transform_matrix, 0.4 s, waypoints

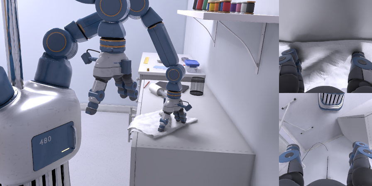R 490 -80 1120, 0 0 -100, 0 100 0, 115, tips 0 -72 116, 15 70 117, -15 70 117. L 421 421 871, 0 0 -100, -15 -99 0, 115, tips 0 72 116, 16 -69 117, -14 -71 117. Camera 891 -589 1336, -51 81 -29, 84 55 5
right matrix: -1.000 0.001 -0.001 0.490 0.001 1.000 0.000 -0.080 0.001 0.000 -1.000 1.120; gripper: 0.115; thumb: 0.000 -0.072 0.116; index: 0.015 0.070 0.117; middle: -0.015 0.070 0.117
left matrix: 0.989 -0.150 -0.001 0.421 -0.150 -0.989 0.003 0.421 -0.001 -0.002 -1.000 0.871; gripper: 0.115; thumb: 0.000 0.072 0.116; index: 0.016 -0.069 0.117; middle: -0.014 -0.071 0.117

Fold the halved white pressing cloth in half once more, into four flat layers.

left matrix: 0.994 0.105 0.000 0.418 0.105 -0.994 0.003 0.417 0.001 -0.003 -1.000 0.867; gripper: 0.114; thumb: 0.000 0.070 0.116; index: 0.014 -0.070 0.118; middle: -0.016 -0.069 0.117
